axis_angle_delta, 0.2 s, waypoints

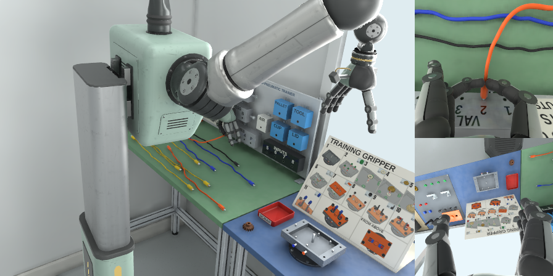R 479 -312 1337, 0 0 -100, 0 100 0, 126, tips 0 -75 145, 23 74 147, 0 74 147, -23 74 147. L 603 465 924, 8 1 -100, -8 100 0, 0, tips 0 12 129, 23 -84 143, 0 -6 131, -23 -78 145. Base. Camera -354 -964 1707, 47 78 -42, 87 -49 6

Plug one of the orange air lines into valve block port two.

right position: 0.0 0.0 0.0; thumb: 0.0 0.0 0.0; index: 0.0 0.0 0.0; middle: 0.0 0.0 0.0
left position: 0.3 0.0 0.5; rotation: 0.08 -1.00 -0.01 1.4; gripper: 0.0; thumb: 0.0 -1.2 -0.7; index: 0.0 -0.4 -0.3; middle: 0.0 1.8 -1.3; ring: 0.0 0.0 0.0
base: 0.0 0.0 0.0
